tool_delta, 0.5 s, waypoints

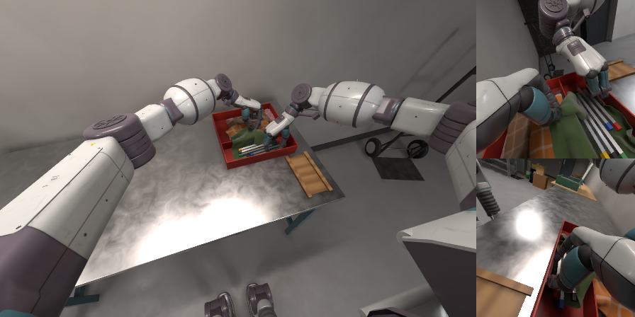R 170 619 500, 4 97 -23, -97 -2 -26, 23, tips 21 28 153, 22 89 155, 9 54 93. L 84 592 619, 22 94 -26, -93 13 -33, 0, tips 20 -48 151, 25 -66 153, 8 -56 79. Base. Head -14 54. Camera 673, 0 81 58, 100 0 0

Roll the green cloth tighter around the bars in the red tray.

R505489474505493512529t500479500i499520500m500500500 L500500500t505472488i505526488m500500500 B500500500 E501500
